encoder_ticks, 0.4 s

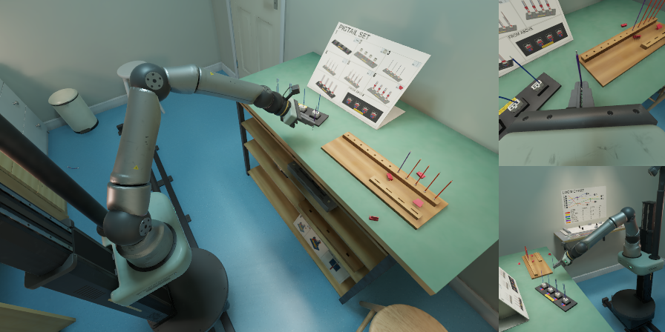R joints -48 45 -45 91 -37 19 85, 738 83 90, 71 -41 -57, -50 -87 0, 2. Torso joints 377. Base. Camera 224 -435 697, 26 58 -77, 87 -49 -8
1506,2563,1538,3083,1624,2263,3015,2,377,0,0,2048

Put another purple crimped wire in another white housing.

1515,2627,1617,2904,1684,2410,2985,0,377,0,0,2048
